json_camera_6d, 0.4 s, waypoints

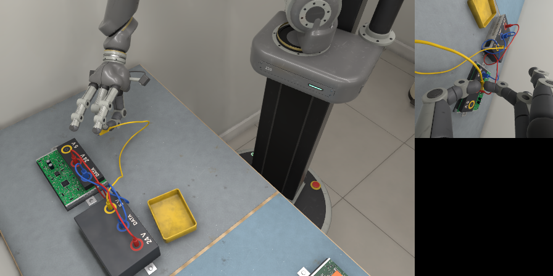R -268 -25 957, -11 99 -1, -22 -3 -98, 4, tips 0 -18 159, 30 102 173, 0 9 161, -30 102 173. Camera 1701, 1 -63 -77
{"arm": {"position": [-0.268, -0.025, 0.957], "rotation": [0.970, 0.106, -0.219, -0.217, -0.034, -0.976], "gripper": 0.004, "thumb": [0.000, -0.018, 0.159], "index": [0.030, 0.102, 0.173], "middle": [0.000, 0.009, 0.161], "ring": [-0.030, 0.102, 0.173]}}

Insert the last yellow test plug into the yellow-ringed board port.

{"arm": {"position": [-0.299, -0.037, 0.961], "rotation": [0.721, 0.152, -0.676, -0.649, -0.194, -0.736], "gripper": 0.000, "thumb": [0.000, 0.003, 0.144], "index": [0.030, 0.099, 0.174], "middle": [0.000, -0.022, 0.136], "ring": [-0.030, 0.099, 0.175]}}
